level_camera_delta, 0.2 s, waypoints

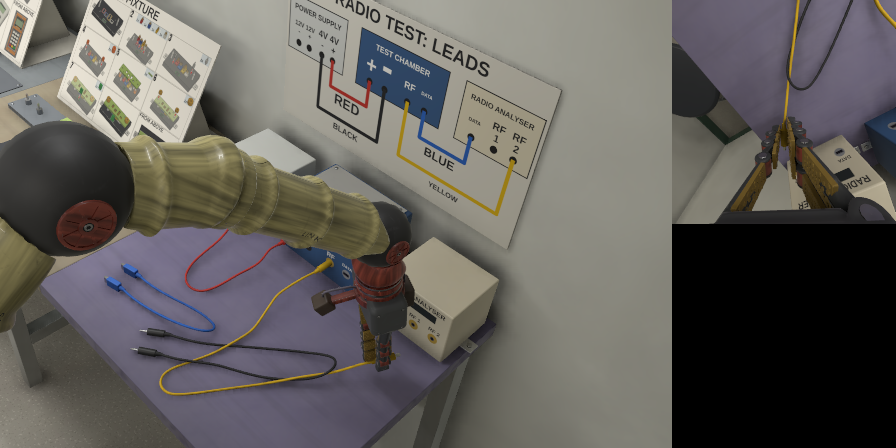R 143 857 682, 14 99 10, -30 -5 95, 10. Camera 918, 6 66 75, 100 -9 0

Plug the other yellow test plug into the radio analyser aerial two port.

R510492501501484492490
